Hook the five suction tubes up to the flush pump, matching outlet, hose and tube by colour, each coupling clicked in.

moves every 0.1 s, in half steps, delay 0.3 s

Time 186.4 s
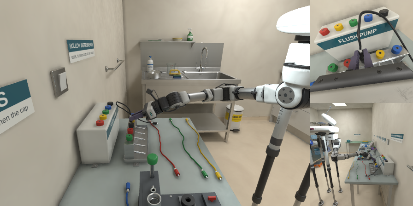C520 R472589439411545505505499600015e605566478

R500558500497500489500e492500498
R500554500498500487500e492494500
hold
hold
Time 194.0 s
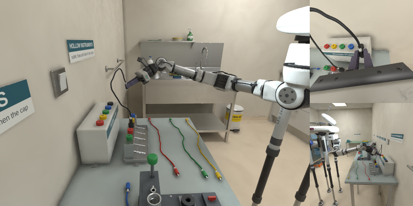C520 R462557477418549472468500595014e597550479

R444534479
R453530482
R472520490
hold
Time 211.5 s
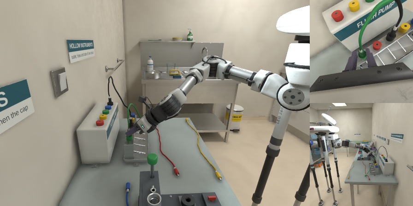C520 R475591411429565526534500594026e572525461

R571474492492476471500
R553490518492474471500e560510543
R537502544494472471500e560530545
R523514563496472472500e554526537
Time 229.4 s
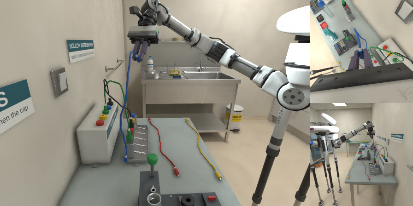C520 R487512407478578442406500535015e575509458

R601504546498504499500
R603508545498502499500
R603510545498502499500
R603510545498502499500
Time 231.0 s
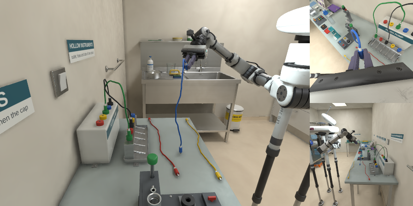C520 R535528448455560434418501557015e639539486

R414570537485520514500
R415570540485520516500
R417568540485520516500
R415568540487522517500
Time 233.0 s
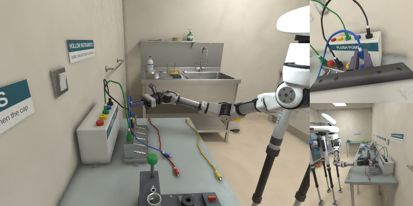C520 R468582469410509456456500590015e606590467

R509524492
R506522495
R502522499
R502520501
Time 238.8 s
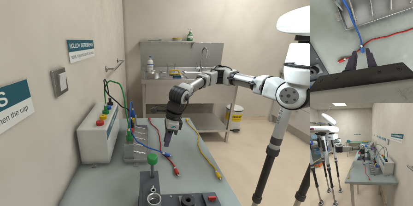C520 R515607411485599501502500600027e588539474

R504526499498502464500
R504528499499502466500
R504530499498502472500
R502532499499502483500
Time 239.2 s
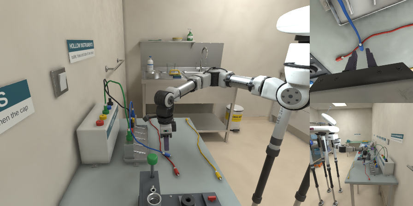C520 R516612411512599500504500600027e579541468

R502530501
R500520500
R499508502
hold
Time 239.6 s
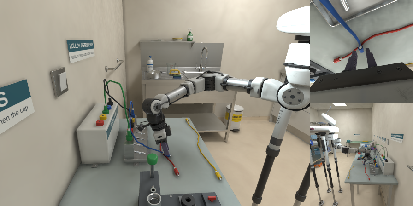C520 R517618411531595498505500600027e572545463

R500498500500500500474
hold
R500500500
hold
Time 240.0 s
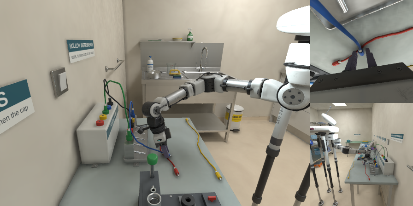C520 R517621411531595499506500600027e572546463

hold
hold
hold
hold
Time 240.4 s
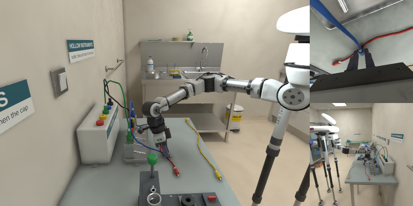C520 R517621411531595499505500600016e572546463

R491466508501502511500
R483430516501504523500
R473404528502506534500
R466398536504506537500
R457400546503506538500e549454531
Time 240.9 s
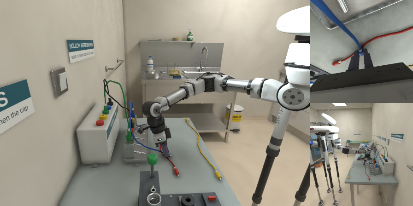C520 R516619412529596499506500600015e573545463

R453404553503506538500
R451408561505506539500
R448408562506506537500
R449408560506508537500
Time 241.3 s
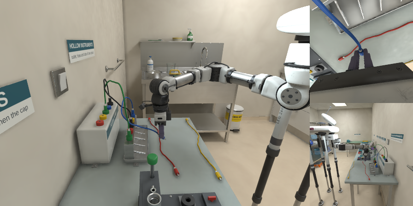C520 R510601417507600500510500600015e582534470

R446408561506508537500
R441414560507506540500
R431422557509506540500
R416438550509508540500
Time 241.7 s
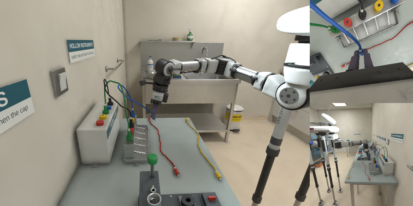C520 R499579431477597503515500599015e591526475

R402452544507508540500
R391468539508506538500
R385480535510506538500
R389492530509506534500
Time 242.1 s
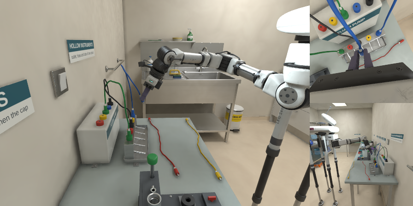C520 R484562443451587510519500598015e594522476

R396504526507504527500
R414520523506502516500
R428530518503502509500
R441536516
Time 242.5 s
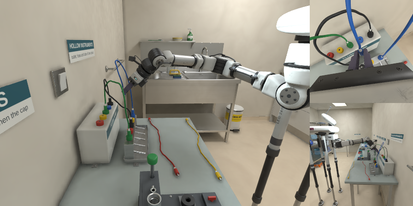C520 R461557450431571517524500597015e586526472

R451534511
R471524506
hold
R499502502
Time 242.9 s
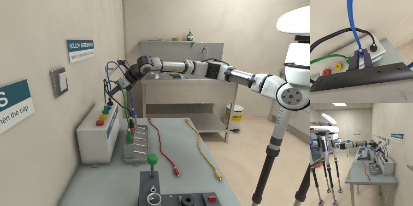C520 R445562454426564519525500597015e576531466

R500500500
hold
hold
hold
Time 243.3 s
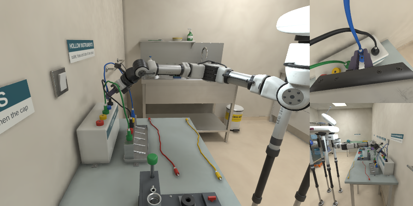C520 R442565455426564519525500597015e573533464

hold
R502508494
R501518490
R501524490
R500522492
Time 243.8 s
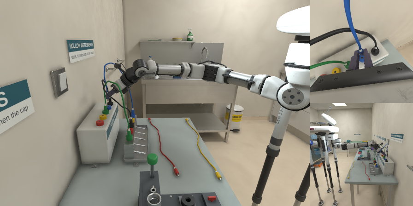C520 R442565455426564519525500597015e573533464

R501520496
R500520500
R500522500
R500522500499500498500
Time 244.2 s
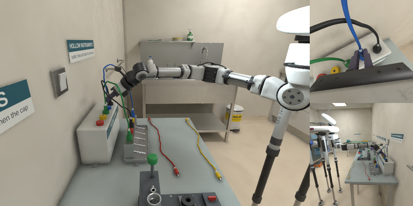C520 R442569453426564519525500597015e573535464

R502526501499500496500
R502536501
R502548501498500491500
R502560501496500486500
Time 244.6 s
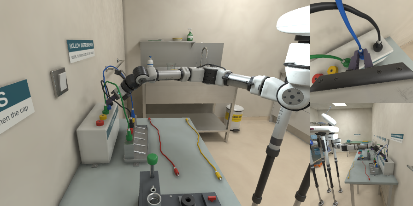C520 R442572453426564519525500597015e573537464

R502554499
hold
hold
hold
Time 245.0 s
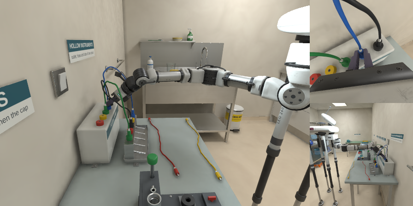C520 R442575453426564519524500597015e573539464

R500524500500500494500
R500500500500500500500
R500496500
hold
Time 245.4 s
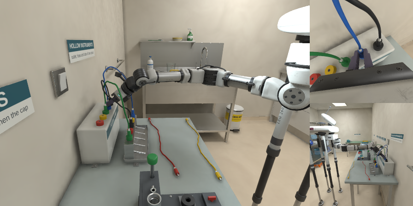C520 R442575453426564519524500597015e573539464

hold
R500494500499500502512
hold
hold
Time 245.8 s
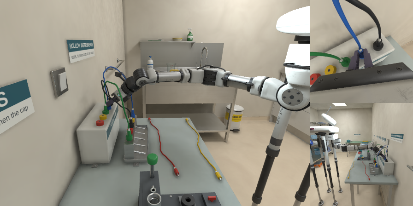C520 R442575453426564519524500597014e573539464

hold
hold
hold
R514492496501500498500
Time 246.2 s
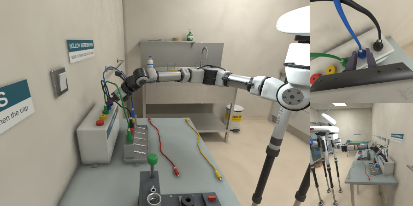C520 R442574453425564519524500597026e574538464

R541472489501498498500
R570458481500492494500
R591456473498484487500
R601460467496478480500
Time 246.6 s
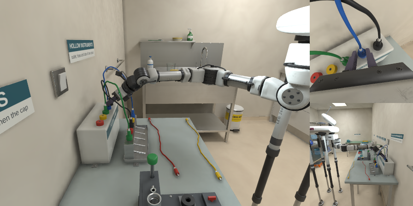C520 R444573452426564519524500597026e574538465

R606466467496474478500
R608472472497472476500
R608480482497470474500
R601494496500470471500
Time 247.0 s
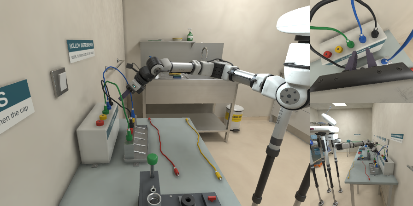C520 R463564447431572509513500599026e586532473

R590512512500470471500
R582524526503470470500
R574536539503472470500
R571540544505472470500
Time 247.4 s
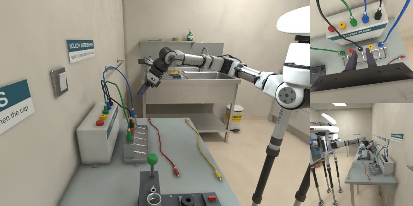C520 R484561445444583497493499600026e599527479

R567542547506472473500
R566540546508470473500
R562538545510470474500
R560536545511470476500
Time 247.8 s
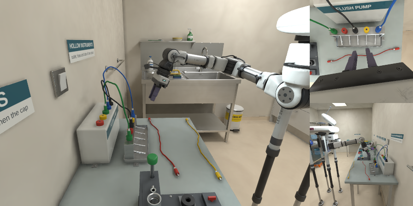C520 R499568453464593490473500596026e607528481

R558536544511470476500
R556534544511470478500
R556534544513468479500
R554532543514468481500
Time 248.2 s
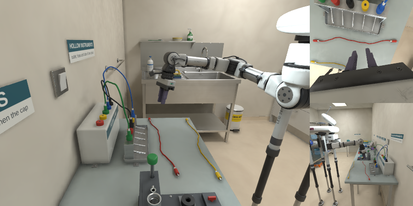C520 R512576462483598491453500588026e611529483

R552530542516468482500
R552530542515468484500
R550530542517468484500
R550530542517468486500
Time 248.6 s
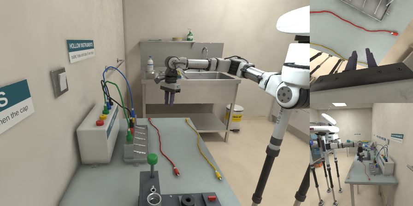C520 R523583472498600498434500575026e614529483

R548528543519468487500
R548528543518468489500
R546526543518468489500
R544528540519466491500
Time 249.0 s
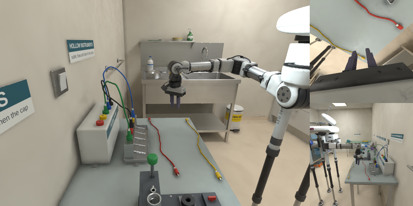C520 R534589481508599511418500558026e619527484

R544528540519466491500
R543528540521468494500
R538530540520468496500
R537534538520466496500
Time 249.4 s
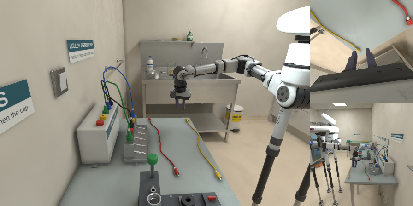C520 R543595490510596526407500537026e625526485

R535534535520466496500
R532532532520468497500
R528530531517470499500
R522524523513478500500
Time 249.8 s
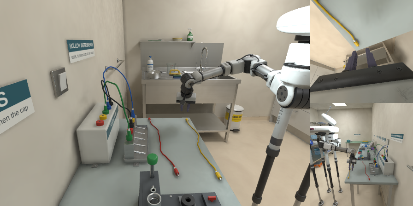C520 R552602498506591542401500513026e634525485

R511512512
R501502502502498501500
hold
hold
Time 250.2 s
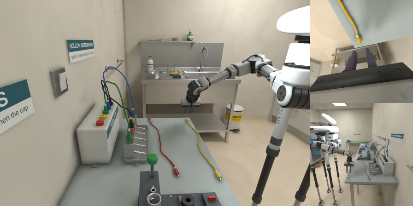C520 R557607504498586552400501494026e642525484

R501522502510500501500
R503544505520500502500e488530507
R503556505522500502500
R501552502518500501500
R501544502
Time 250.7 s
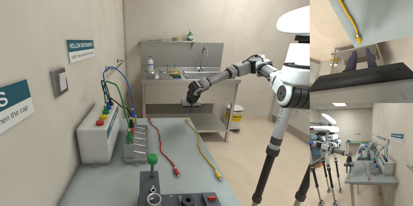C520 R557607504497585553400500495026e642526484

R500534500
R500518500
R500506500
hold
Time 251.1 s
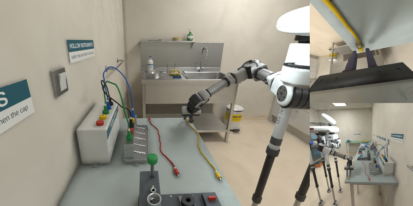C520 R557619505496577564400500494026e638533486

R502500501500500500474
hold
R500500500
hold
hold
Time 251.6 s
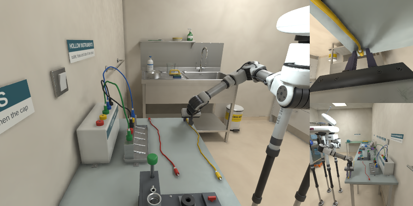C520 R557622505496577564400500494026e638534486

hold
hold
hold
R497480497492508500500
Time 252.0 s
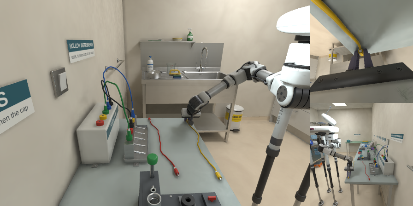C520 R557622505496577564400500494015e638534486

R494460492481516501500
R489446488473520500500
R486444485468522501500e502486499
R478446481468522501500
R471456477470522504500
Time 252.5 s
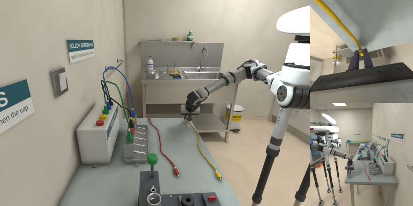C520 R557616504501582558400500502015e637532486

R460464472471522506500
R453472467469524507500
R446476465471524508500
R443478467471522508500
